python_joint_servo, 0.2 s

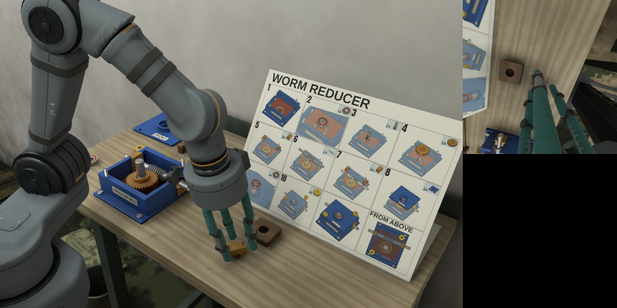R joints -24 89 11 123 1 42 -53, 375 -228 35, 19 -11 -98, -54 -84 0, 46. Torso joints 657. Camera -104 -605 629, 65 53 -54, 62 -78 -1
arm.servo_j([-0.415, 1.560, 0.195, 2.139, 0.017, 0.737, -0.926])
arm.gripper.move(0.046)
torso.move(0.657)

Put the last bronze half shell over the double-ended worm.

arm.servo_j([-0.423, 1.569, 0.217, 2.159, 0.043, 0.688, -0.930])
